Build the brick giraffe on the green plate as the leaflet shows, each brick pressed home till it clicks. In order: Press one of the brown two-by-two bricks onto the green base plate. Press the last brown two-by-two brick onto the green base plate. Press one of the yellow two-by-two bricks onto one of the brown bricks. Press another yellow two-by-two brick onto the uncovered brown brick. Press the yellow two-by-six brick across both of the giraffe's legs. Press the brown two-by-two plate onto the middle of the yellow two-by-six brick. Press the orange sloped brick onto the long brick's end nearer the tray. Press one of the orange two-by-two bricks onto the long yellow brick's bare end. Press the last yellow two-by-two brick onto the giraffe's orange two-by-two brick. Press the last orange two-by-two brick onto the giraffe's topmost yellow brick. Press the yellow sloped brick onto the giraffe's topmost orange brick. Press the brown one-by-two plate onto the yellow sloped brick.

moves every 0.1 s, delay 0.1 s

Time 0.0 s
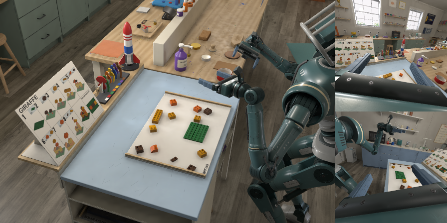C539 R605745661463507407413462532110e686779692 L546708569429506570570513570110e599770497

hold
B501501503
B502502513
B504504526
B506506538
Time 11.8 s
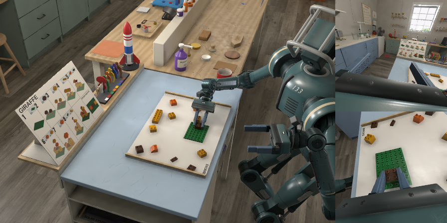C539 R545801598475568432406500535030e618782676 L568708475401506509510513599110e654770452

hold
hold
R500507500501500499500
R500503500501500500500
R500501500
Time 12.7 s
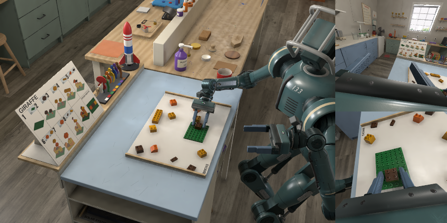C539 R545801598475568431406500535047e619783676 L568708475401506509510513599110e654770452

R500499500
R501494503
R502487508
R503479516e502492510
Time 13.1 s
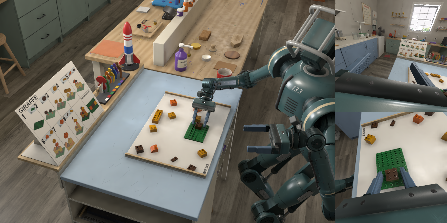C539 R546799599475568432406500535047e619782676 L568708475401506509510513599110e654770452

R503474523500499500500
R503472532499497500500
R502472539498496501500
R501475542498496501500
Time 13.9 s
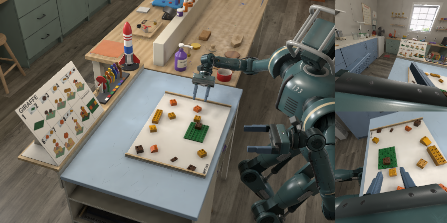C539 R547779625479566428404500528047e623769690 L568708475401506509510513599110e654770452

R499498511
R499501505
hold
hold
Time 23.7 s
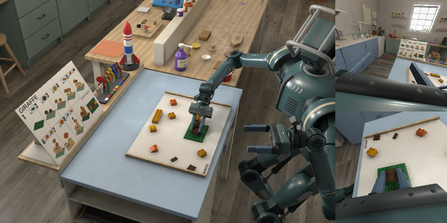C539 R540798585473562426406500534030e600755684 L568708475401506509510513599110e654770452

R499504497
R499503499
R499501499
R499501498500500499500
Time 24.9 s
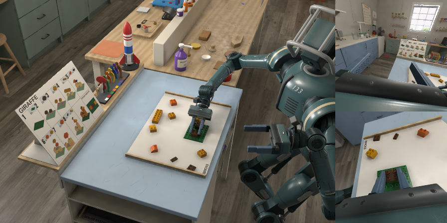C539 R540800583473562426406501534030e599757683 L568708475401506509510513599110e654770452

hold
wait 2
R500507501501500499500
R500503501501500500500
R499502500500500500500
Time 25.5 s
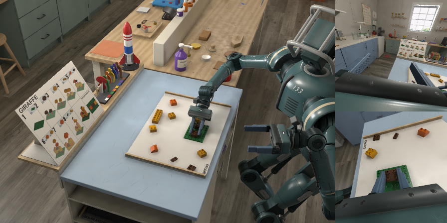C539 R540800583473561426406500534030e599757682 L568708475401506509510513599110e654770452

R499501500500500500517
hold
R500500500
hold
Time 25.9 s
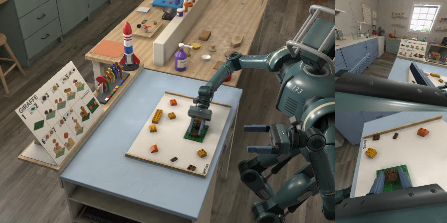C539 R540801583473561426406500534042e599757683 L568708475401506509510513599110e654770452

R500498500 L500501501500500500460
R501494503 L498506505500501499460
R503488508e503490508 L496512511500503498460
R505480516 L494521520500506496460
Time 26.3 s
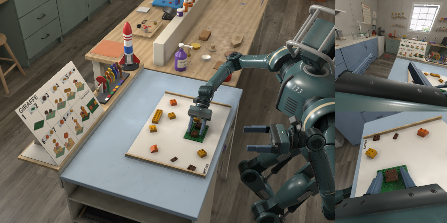C539 R540800583473561426406500534047e599756683 L568709475401507509510513599095e654771452

R506476524501500500500 L491529528500508493462
R507481535502500499500 L489536535500511491500
R507491543503500499500 L489539538500512490500
R506501546503500499500 L489541539499513490500
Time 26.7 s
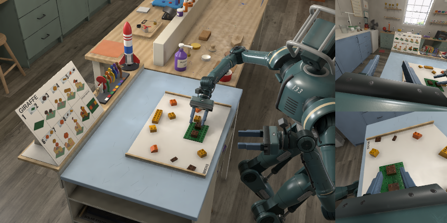C539 R542791593473563427406500534047e604750690 L564720486403516520522512597059e655773454

R506507545502500499500 L488541539498513490500
R504510539502500499500 L488540538498512490500
R503510530502500499500 L489540538498512490500
R501510519 L490541539498513490500
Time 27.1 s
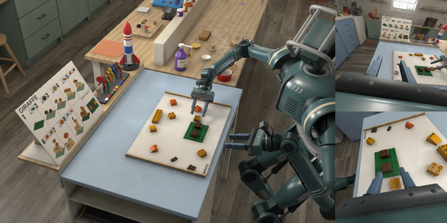C539 R545793611474566429406500535047e615745698 L559737503412530536541509591048e654773454

R500509510501500500500 L490541538497513491500
R500506504 L489540538496513491500
L489540538496513491500
L490540538496513491500
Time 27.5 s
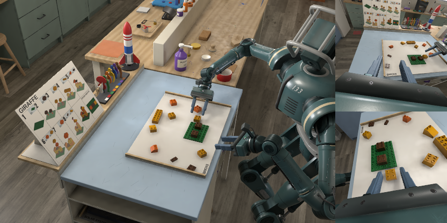C539 R545796617474567430406500534047e617744700 L555754519425543550558506582048e646773455

L490541537495512491500
L490540536494512491500
L490539536494513492500
L491538535494512493500
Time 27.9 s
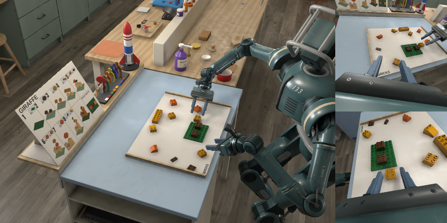C539 R545796617474567430406500535047e617744700 L550771535441556558572503569048e635778462

L491538534494511493500
L493532528495510494500
L494526522496508495500
L496519514497506497500
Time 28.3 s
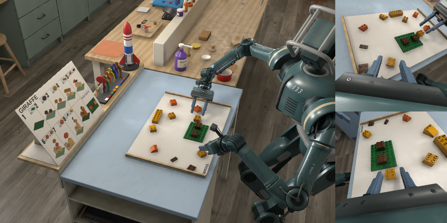C539 R545796617474567430406500535047e617744700 L546787549457566562583501556048e624781472

L497513509498504498500
hold
L500501501499500500500
L500500500
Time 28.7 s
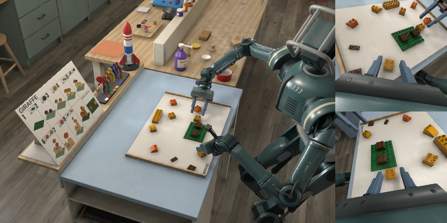C539 R545796617474567430406500535047e617744700 L545793553464569562586500551048e621781475

hold
R500501500
R500504497
R500508494
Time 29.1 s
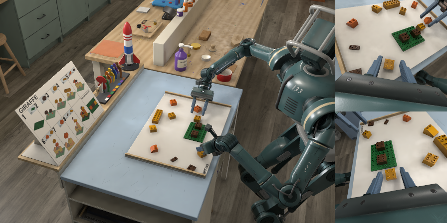C539 R545796617474567430406500534047e617744700 L545793553463570562586500551048e621781476

R500512493500500499500
R500512494
R500511496
R500508498
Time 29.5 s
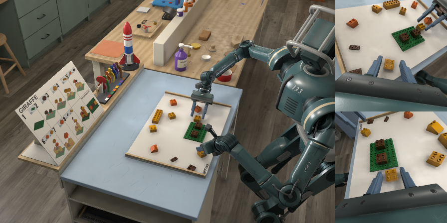C539 R545801614475567430406501534047e616747698 L545793553463570562586500551048e621781476

hold
R500502500
hold
R500501500500500500460
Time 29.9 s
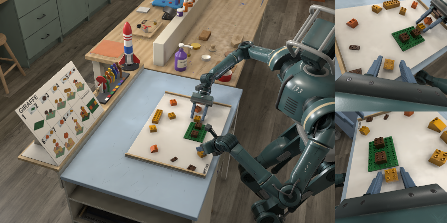C539 R545803614475567430406500535047e615748698 L545793553463570562586500551048e621781476

R500500500500500500460
R500500500500500500460
R500500500500500500463
hold
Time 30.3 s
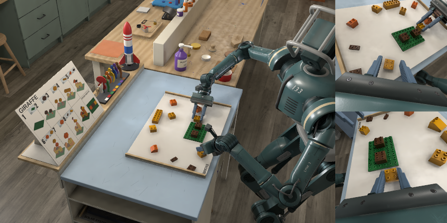C539 R545803614475567430406500535031e615748698 L545793553463570562586500551048e621781476

hold
R501496500
R501489500
R500481493
R500476481
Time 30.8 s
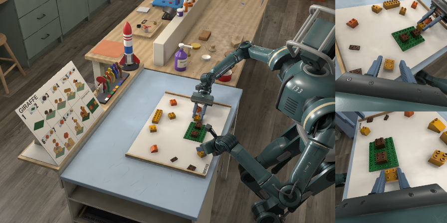C539 R545801614475567430406500535031e616747698 L545793553463570562586500551048e621781476

R501478472501500500500
R502485469501500499500e482500490
R501494473e483503489
R499502481e488505491
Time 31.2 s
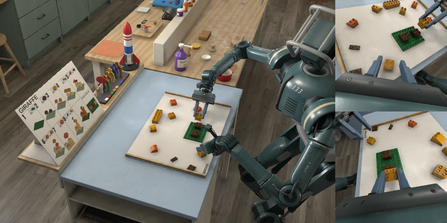C539 R546793604475568431406501535031e610746696 L545793553463570562586500551048e621781475

R500505490e494504495
R500503496
hold
hold
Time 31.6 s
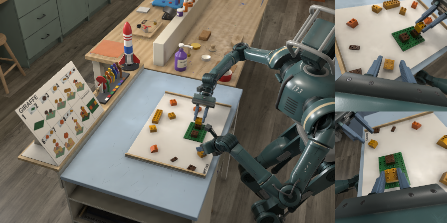C539 R546794598475568431406501535031e607748693 L545793553463570562586500551048e621781476

hold
R499503500
R499506499
R499506499
R499504500
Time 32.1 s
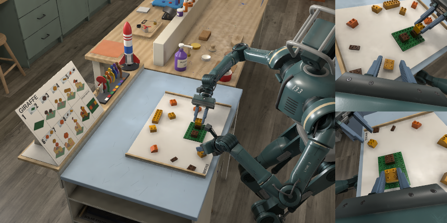C539 R545795598475568431406501535031e607748693 L545793553463570562586500551048e621781475

R499502499
R500502497
hold
R502502499
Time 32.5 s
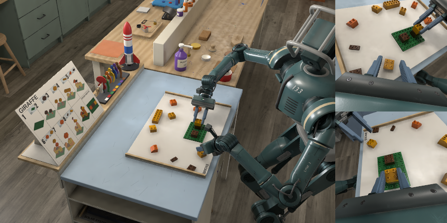C539 R545796598475567430406501535031e607749692 L545793553463570562586500551048e621781475

R502502501
R501502502
R500505502
R500509501
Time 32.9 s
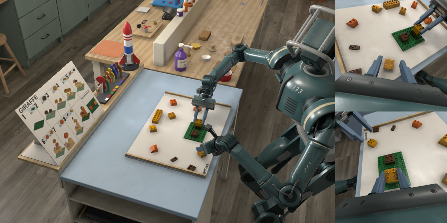C539 R545796598475567430406501535031e607749692 L545793553463570562586500551048e621781475

R500512500502500499500
R500513500
hold
hold
R500507501501500499500
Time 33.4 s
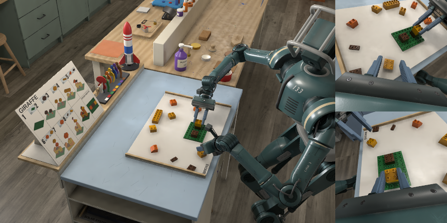C539 R545797598475567430406501535031e607749692 L545793553463570562586500551048e621781476

R500503501501500500500
R499502501500500500500
R499500500500500500517
hold
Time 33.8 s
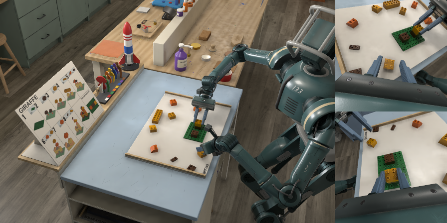C539 R545797598475567430406501534031e607749692 L545793553463570562586500551048e621781475

hold
hold
R500499501
R501494504
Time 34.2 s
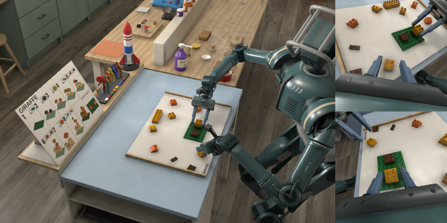C539 R545797598475567430406501535048e607749692 L545793553463570562586500551048e621781476

R502487508500501500500
R500480513500504500500
R497477518500508500500
R489481520499512500500
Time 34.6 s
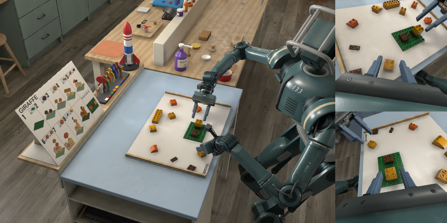C539 R545791602472567431408501538048e609747695 L545793553463570562586500551048e621781475

R481489520498516501500
R475498518498518501500
R473504516499518501500
R472507514499518501500
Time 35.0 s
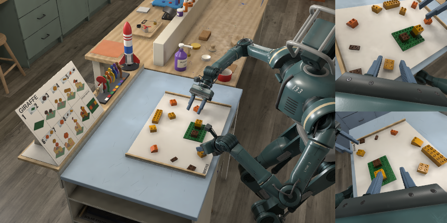C539 R537787610456566438419501558048e613743697 L545793553463570562586500551048e621781475

R472508514499519501500
R472508514499519501500
R472508514499518501500e492508493
R473509514500518501500e491508492
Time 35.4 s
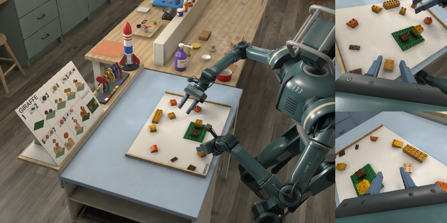C539 R525791616441564451437500578048e611747696 L545793553463570562586500551048e621781475

R475508513500517501500
R479508511499515501500
R484508509499512501500
R490507505500508501500
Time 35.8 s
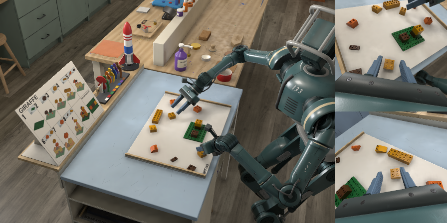C539 R516794621430563466456500590048e607751692 L545793553463570562586500551048e621781475

R494505502500505500500
R497503501500503500500
hold
hold
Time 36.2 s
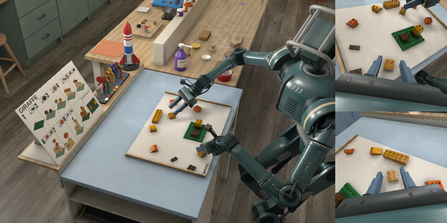C539 R513796622428563471462500593048e606753690 L545793553463570562586500551048e621781475

hold
R498504498
R496509497
R496514497
R497514498
